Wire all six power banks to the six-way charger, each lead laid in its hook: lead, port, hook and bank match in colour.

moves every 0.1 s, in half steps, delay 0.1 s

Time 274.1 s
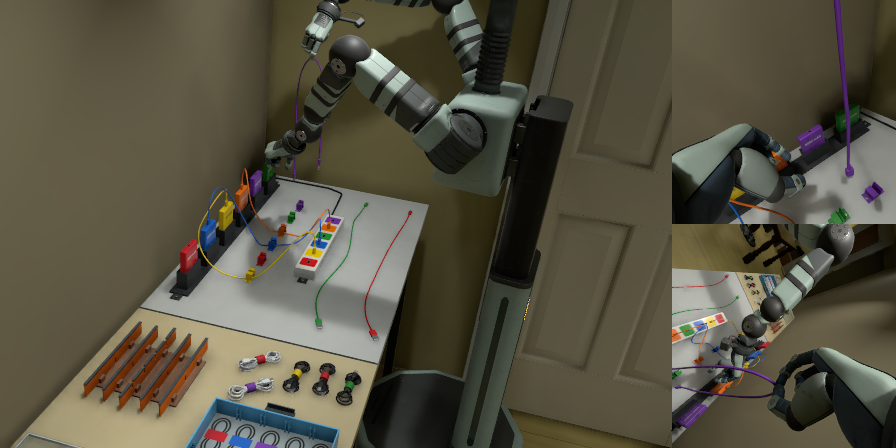C527 R496614716467594509473500404000t516534591i518544592m505538553r491536547e588571743 L481685701512589544597500474013t513479604i513442605m505463563r492466556e519589631

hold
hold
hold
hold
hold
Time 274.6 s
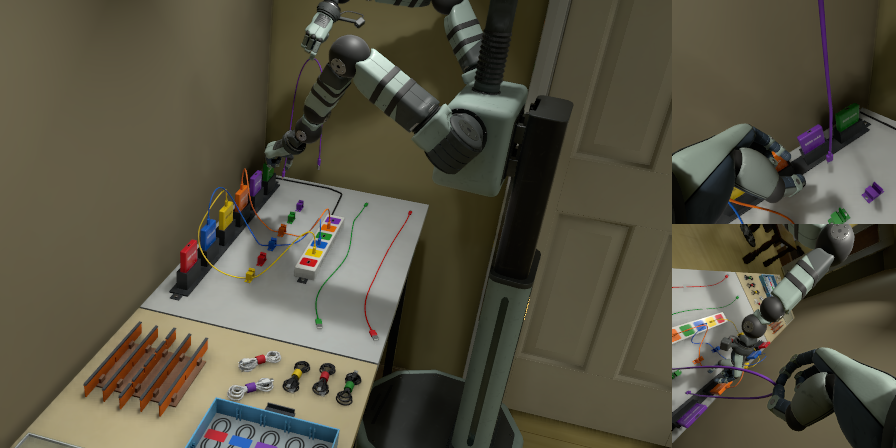C527 R496614716467594509473500404000t516534591i518544592m505538553r491536547e588571743 L481685701512589544597500474013t513479604i513442605m505463563r492466556e519589631

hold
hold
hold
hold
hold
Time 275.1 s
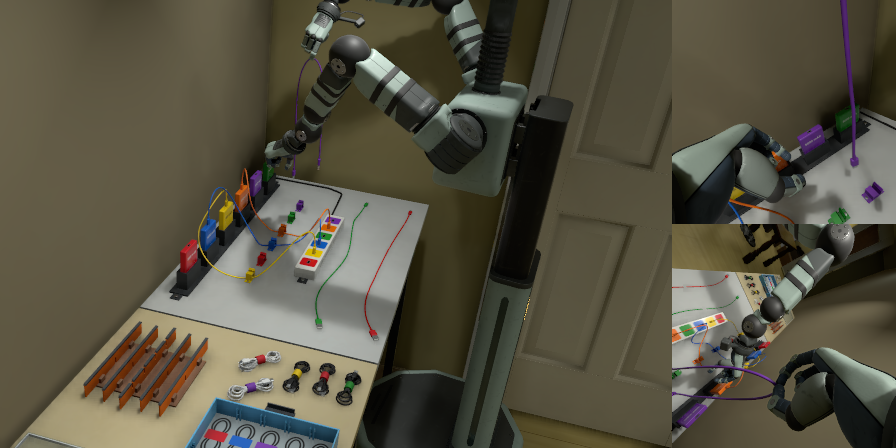C527 R496614716467594509473500404000t516534591i518544592m505538553r491536547e588571743 L481685701512589544597500474013t513479604i513442605m505463563r492466556e519589631

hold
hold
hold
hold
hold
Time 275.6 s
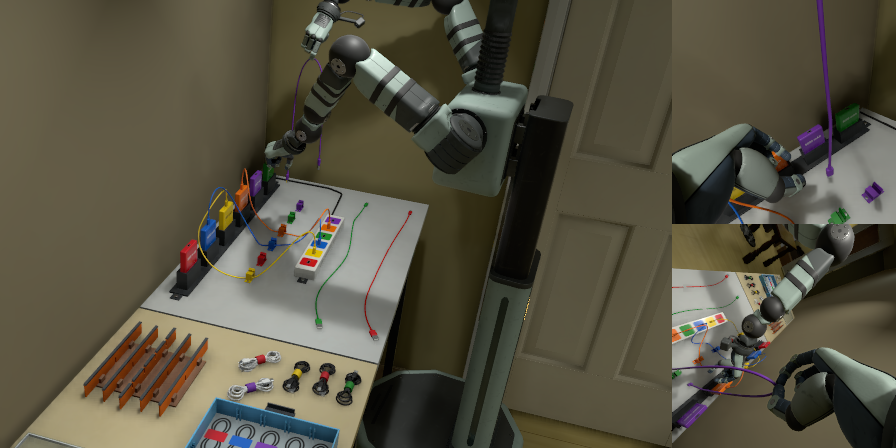C527 R496614716467594509473500404000t516534591i518544592m505538553r491536547e588571743 L481685701512589544597500474013t513479604i513442605m505463563r492466556e519589631

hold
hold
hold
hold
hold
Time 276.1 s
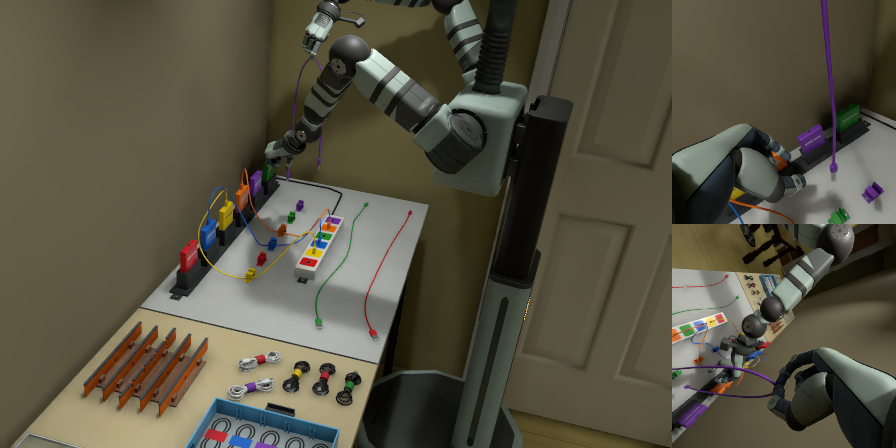C527 R496614716467594509473500404000t516534591i518544592m505538553r491536547e588571743 L481685701512589544597500474013t513479604i513442605m505463563r492466556e519589631

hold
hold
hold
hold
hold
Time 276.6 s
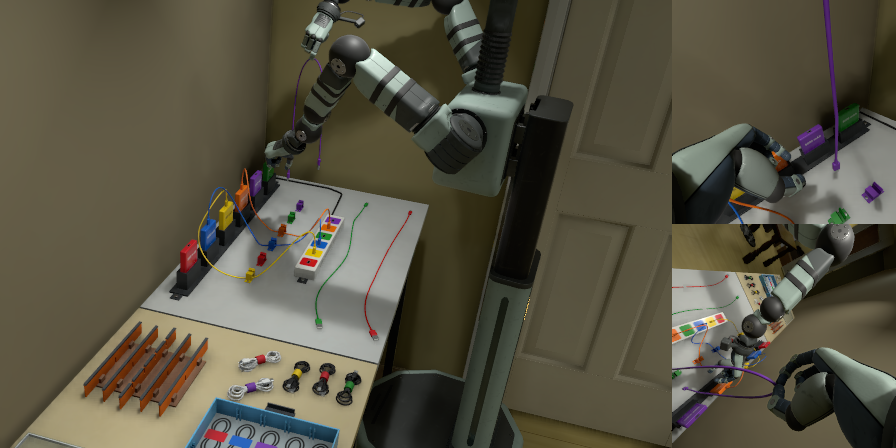C527 R496614716467594509473500404000t516534591i518544592m505538553r491536547e588571743 L481685701512589544597500474013t513479604i513442605m505463563r492466556e519589631

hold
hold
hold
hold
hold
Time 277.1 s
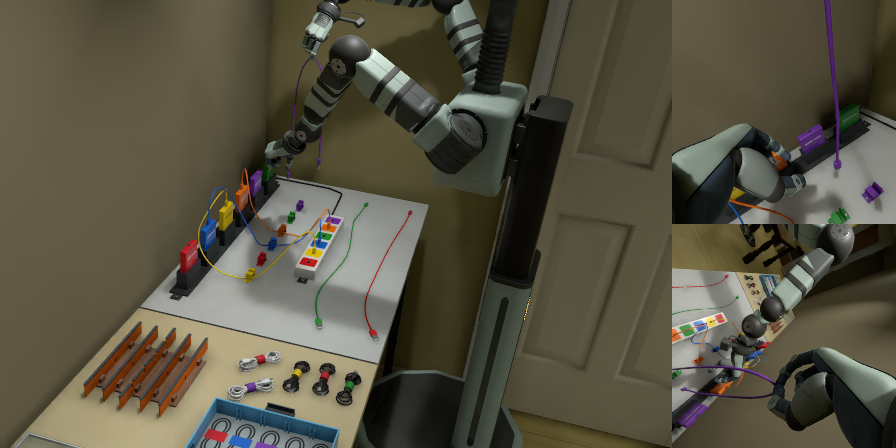C527 R496614716467594509473500404000t516534591i518544592m505538553r491536547e588571743 L481685701512589544597500474013t513479604i513442605m505463563r492466556e519589631

L506516516497508503500
L512532532492518503500
L515536540490520502500
L514532537492518503500
L515524531495512502500
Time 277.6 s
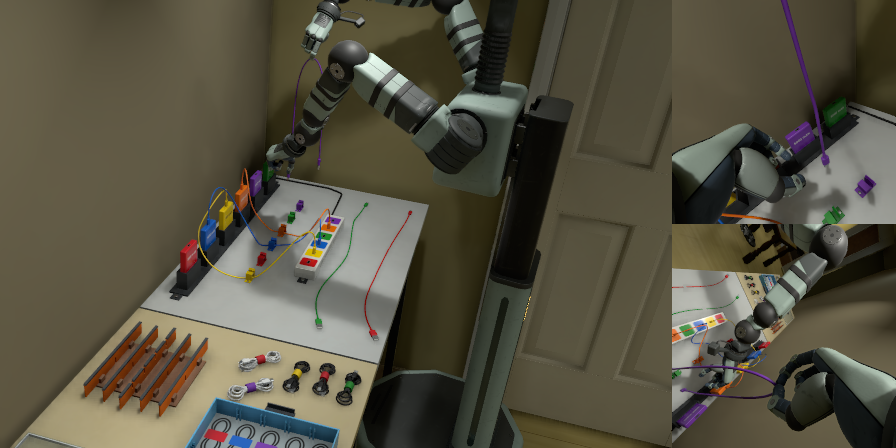C527 R496614716467594509473500404000t516534591i518544592m505538553r491536547e588571743 L483691706515591538593499464013t513479604i513442605m505463563r492466556e518594637

L513516525
L513512521500502500500
L512508518
L507504510
L503502503
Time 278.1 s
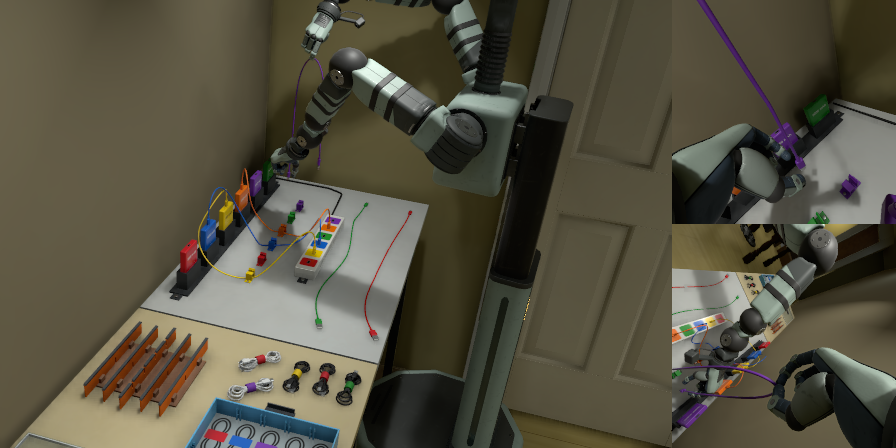C527 R496614716467594509473500404000t516534591i518544592m505538553r491536547e588570743 L486696714517592535591499459013t513479604i513442605m505463563r492466556e520599643

hold
hold
hold
L504496502t500497500i500504500
L504496506t500495500i500506500
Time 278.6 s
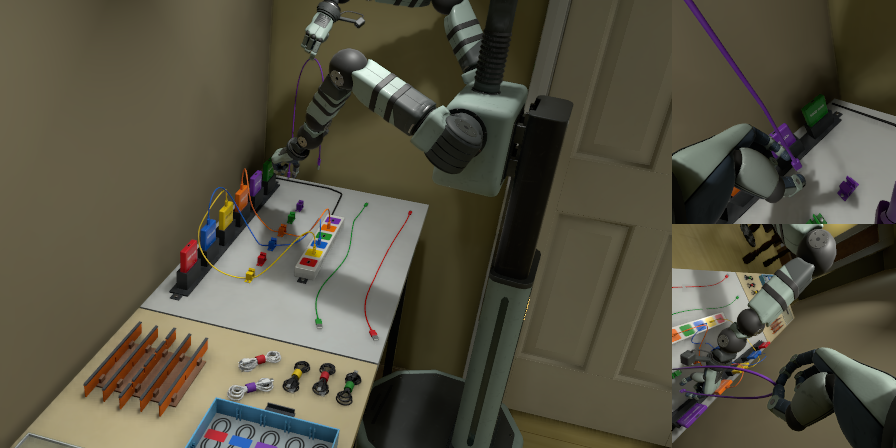C527 R496614716467594509473500404000t516534591i518544592m505538553r491536547e588570743 L487697715517592535591499459013t513479604i513442605m505463563r492466556e520600644

L505496504
Lt500496500i501506500
Lt500496500i501506500
Li501506500
Lt500496500i501506500
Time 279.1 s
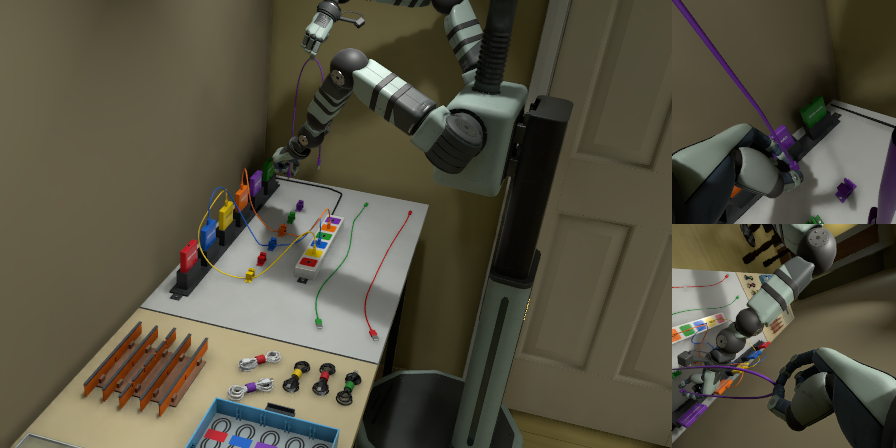C527 R496614716467594509473500404000t516534591i518544592m505538553r491536547e588571743 L487696716516592535591499459003t513473604i513450606m505463563r492466556e520600645

Lt500496500i501506499
Lt500496500
Lt500497499i500505498m500500499
Lt501493497i501508497m500500497r500500498
hold
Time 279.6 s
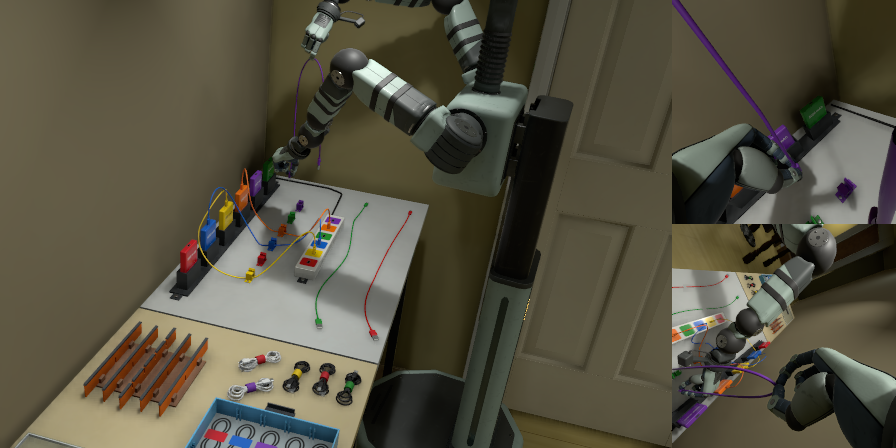C527 R496614716467594509473500404000t516534591i518544592m505538553r491536547e588571743 L487696716516592535591499459000t513471605i514455606m505463562r492466556e520600645

Lt501492498m500500497r500500497
Lm500500497
Lr500500498
hold
R500502500 L496498498500498500500m500500497r500500498
